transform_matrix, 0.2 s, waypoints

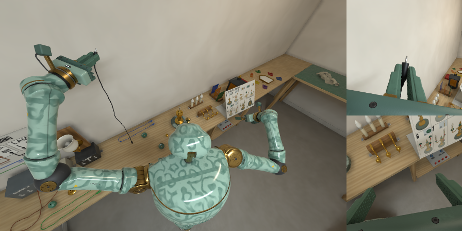R 337 -554 306, 64 1 -77, 1 -100 -1, 110. L 429 292 827, 85 -53 3, -51 -83 -24, 12. Base. Camera -95 108 1048, 61 -15 -78, -24 -97 -1
right matrix: 0.771 0.006 0.636 0.337 0.001 -1.000 0.007 -0.554 0.636 -0.005 -0.771 0.306; gripper: 0.110
left matrix: -0.154 -0.507 0.848 0.429 -0.183 -0.829 -0.529 0.292 0.971 -0.237 0.034 0.827; gripper: 0.012
base: 0.000 0.000 0.000

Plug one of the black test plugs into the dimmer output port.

right matrix: 0.771 0.006 0.637 0.336 0.000 -1.000 0.008 -0.555 0.637 -0.006 -0.771 0.307
left matrix: -0.148 -0.508 0.849 0.429 -0.188 -0.828 -0.528 0.291 0.971 -0.238 0.027 0.828; gripper: 0.000
base: -0.002 0.040 -0.017
